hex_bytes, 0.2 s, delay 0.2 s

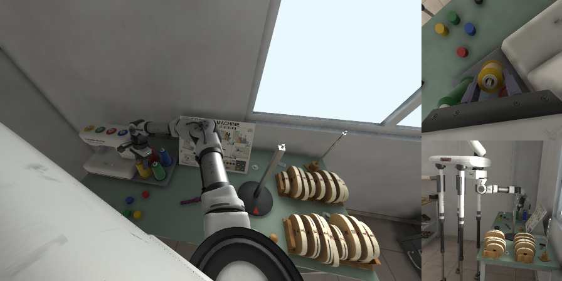R -370 631 433, -18 95 -26, -84 -1 54, 46. Base. Head 29 46. Camera 1478, 0 72 70, 100 0 0

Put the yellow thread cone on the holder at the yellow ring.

800800800800800800743800800800800800
